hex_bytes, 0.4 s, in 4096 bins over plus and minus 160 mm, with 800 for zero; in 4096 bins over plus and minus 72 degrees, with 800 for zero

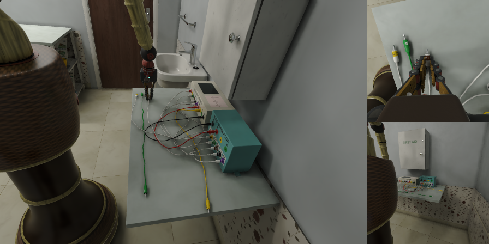R -146 579 1009, 0 99 14, 100 0 5, 10. Base. Camera 604, 7 60 80, 99 -11 0

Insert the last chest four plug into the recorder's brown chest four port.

78AAD252D7AB80BA7AFF3800800800
